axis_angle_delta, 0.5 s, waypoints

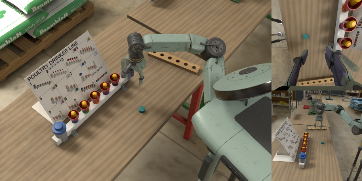R 668 98 181, 1 0 -100, 96 27 1, 54. Base. Camera -235 739 1528, 50 -35 -79, -58 -82 0

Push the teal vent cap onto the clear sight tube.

position: -7.1 1.1 -10.7; rotation: 0.37 0.93 0.01 0.6
base: 0.0 0.0 0.0
